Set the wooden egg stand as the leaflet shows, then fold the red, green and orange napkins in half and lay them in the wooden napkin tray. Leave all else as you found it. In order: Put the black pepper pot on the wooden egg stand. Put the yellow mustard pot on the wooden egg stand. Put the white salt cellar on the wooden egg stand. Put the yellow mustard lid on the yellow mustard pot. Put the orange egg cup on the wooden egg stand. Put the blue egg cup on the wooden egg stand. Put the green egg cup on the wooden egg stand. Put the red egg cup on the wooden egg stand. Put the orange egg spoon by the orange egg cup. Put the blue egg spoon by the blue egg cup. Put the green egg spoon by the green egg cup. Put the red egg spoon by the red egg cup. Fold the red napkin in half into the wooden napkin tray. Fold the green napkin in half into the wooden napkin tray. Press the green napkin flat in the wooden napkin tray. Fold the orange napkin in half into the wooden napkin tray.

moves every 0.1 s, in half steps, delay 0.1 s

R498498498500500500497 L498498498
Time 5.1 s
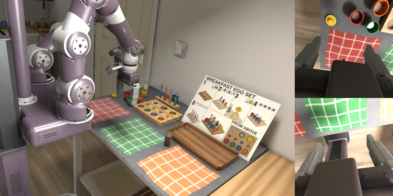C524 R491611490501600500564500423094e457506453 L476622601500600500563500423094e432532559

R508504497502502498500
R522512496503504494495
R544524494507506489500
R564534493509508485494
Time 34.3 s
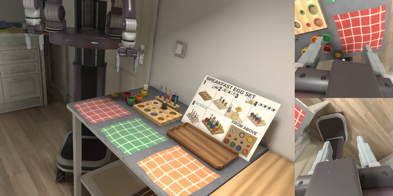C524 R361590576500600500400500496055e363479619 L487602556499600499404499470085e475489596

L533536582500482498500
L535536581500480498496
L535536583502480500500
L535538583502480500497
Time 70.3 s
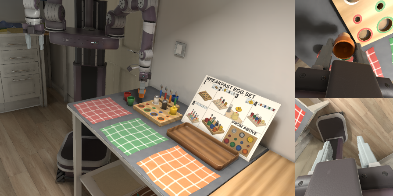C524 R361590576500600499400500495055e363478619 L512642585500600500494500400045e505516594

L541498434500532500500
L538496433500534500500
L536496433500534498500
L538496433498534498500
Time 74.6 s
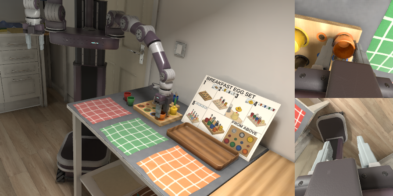C524 R361590576500600499400500496055e363478619 L540654539500600500423500436049e507555583

hold
hold
L498484500
L498464500
L501442508500496500500
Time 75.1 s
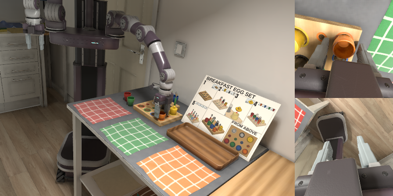C524 R361590576500600499400500495055e363478619 L540653538500600500423500436062e507554583

L503426516500494500500
L504434528500484500500
L507454540500472500500
L510470549500464498500
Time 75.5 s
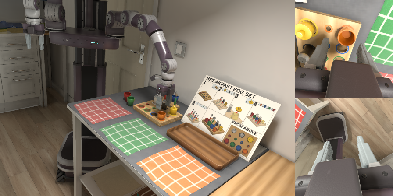C524 R361590576500600500400500495055e363478619 L541640541501600499427500432062e508539585

L513478553500462498500
L513480555500464498500
L513480553500464498500
L513478553500464498500
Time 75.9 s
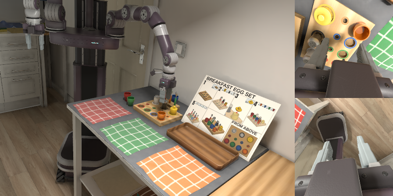C524 R361590576500600500400500496055e363478619 L544635552502600499448500415062e510529589

L513478555500464500500
L513478553500464500500
L513480553500464498500
L515480553500464498500
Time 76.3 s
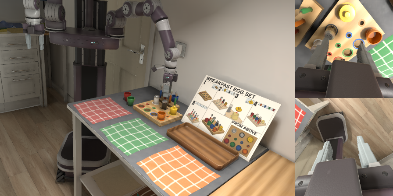C524 R361590576500600500400500496055e363478619 L547631563503600499473500404062e513521595

L513480553502464498500
L515480555502464498500
L517482557500464498503
L521488558500464498500
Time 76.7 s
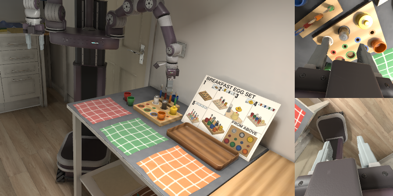C524 R361590576500600500400500496055e363478619 L550627575505600500500500400062e515515602

L527492562502464498500
L531496564502464496500
L532498566502464496500
L531498564502464498500
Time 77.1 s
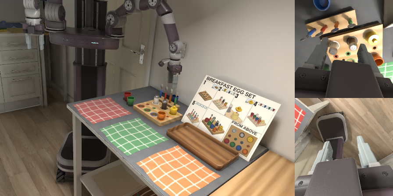C524 R361590576500600500400500495055e363478619 L556626587507600502527500404065e518513609

L531496564502464498500
L531498564502464496500
L529502560502464496500
L522526548502472496500
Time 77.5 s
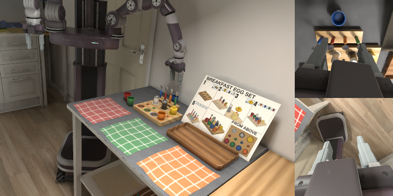C524 R361589576500600499400500496055e363478619 L564626601508600504552500414065e523513616

L515556533502484498500
L508570517502492498500
L503570506
L498556500
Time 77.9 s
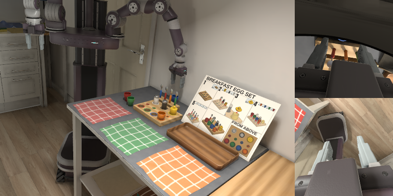C524 R361589576500600499400500496055e363478619 L568636608508599507564500423065e528522619

L496540500
L496520500
L498506500
hold
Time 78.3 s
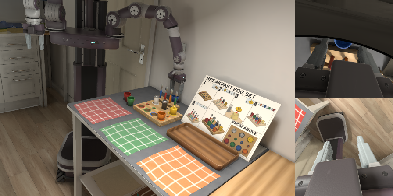C524 R361590576500600499400500495055e363478619 L568646608508599507564500423065e530529618

hold
L498512500
L498528500500500500495
L498534500
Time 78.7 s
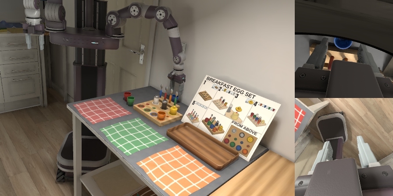C524 R361589576500600499400500495055e363478619 L568647608509599507564500423065e530531618

L498532502500500500494
L498526502
L498520502
L498510500
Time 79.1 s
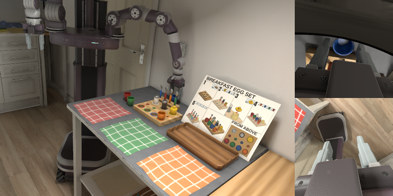C524 R361589576500600499400500495055e363478619 L568654608508599507564500423058e531537618

hold
hold
L498498502500500500460
L498498502500500500460
L498498502498500500460
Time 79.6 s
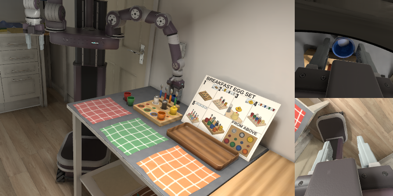C524 R361590576500600499400500496055e363478619 L568656608508599507564500423058e531539617

hold
hold
L498496500500500500460
L498496500500500500490
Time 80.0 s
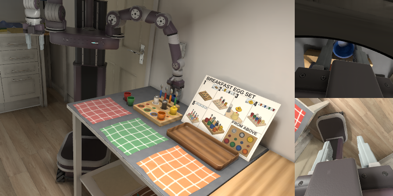C524 R361589576500600499400500496055e363478619 L568656608508599506564500423044e531539618

L498498502500500500490
L498498502500500500490
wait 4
L498478502
L498456502
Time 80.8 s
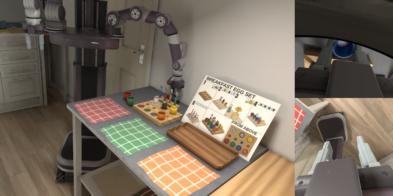C524 R361589576500600499400500495055e363478619 L568656608508599506564500423044e531539618

L498430500
L498410500
L500398500
L498400500
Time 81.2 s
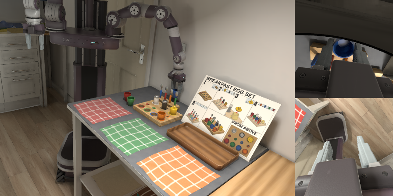C524 R361590576500600500400500496055e363478619 L568642608509599506564499423044e529527619

L496404496502502500500
L491412487502504500500
L482440473500516502500
L475470462500530502500
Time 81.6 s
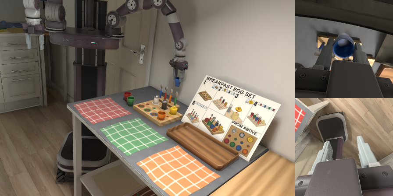C524 R361589576500600499400500496055e363478619 L567622607509599507563499422044e523511620

L470490454500536500500
L468496449500536500500
L465498447500536500500
L463498447500536500500
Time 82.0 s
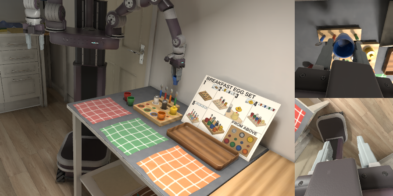C524 R361589576500600499400500495055e363478619 L561619597510599505542500409044e518508615

L463498447498536500500
L466498449498536502500
L468500453500536502500
L470504454500534500500
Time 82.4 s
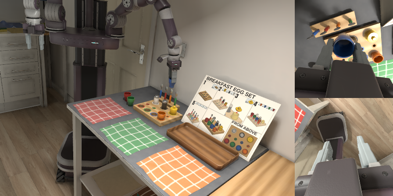C524 R361590576500600499400500495055e363478619 L554619586511599502516500401044e514507609

L472508458498534500500
L473510460498536500500
L473512462500536500500
L475512464500536500500
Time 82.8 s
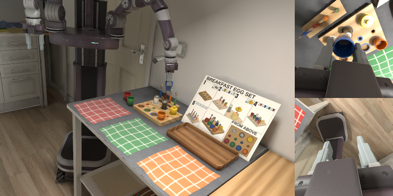C524 R361590576500600499400500495055e363478619 L548621576511599499490500401044e511509603

L475512462498536500500
L475514462498536500500
L473514462500536500500
L475512464500534500500
